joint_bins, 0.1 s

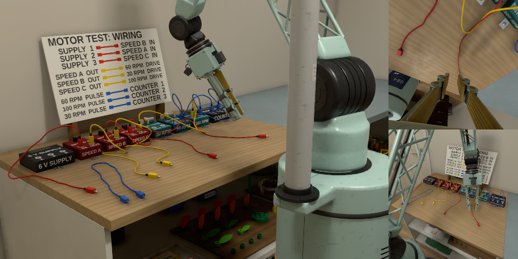R joints 11 33 121 -27 52 -16, 515 -215 101, -42 -28 -86, 46 -89 6, 30. Torso joints 47. Camera -522 988 489, 69 -67 -27, -70 -71 -2

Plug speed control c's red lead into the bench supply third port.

128 135 126 119 135 129 43 128
